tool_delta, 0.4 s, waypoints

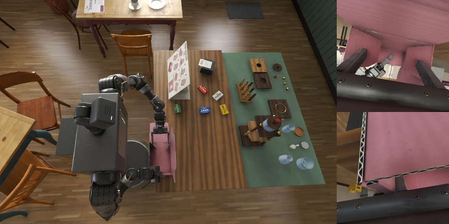R 26 1429 89, 60 80 3, -5 0 100, 9. L 0 1417 325, 5 48 -88, 100 -1 5, 110. Base. Camera 2249, 4 92 38, 100 -4 0

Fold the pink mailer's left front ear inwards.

R501501501501499500491 L525479429488484477461 B500500500
